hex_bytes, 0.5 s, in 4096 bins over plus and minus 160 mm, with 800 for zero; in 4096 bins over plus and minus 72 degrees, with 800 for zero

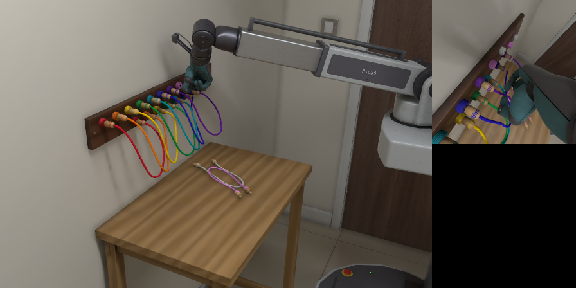R -95 466 1415, -45 88 -15, 36 34 87, 0, tips 14 35 104, 19 63 103, 7 32 70, -8 29 65, -17 31 57. Base. Camera 784, 0 42 91, 100 -1 0

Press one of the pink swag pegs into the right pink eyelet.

23791F83789B77161AE2A82C7AF7EC7FD83681A80181B8857F78108737F87FE867800800800
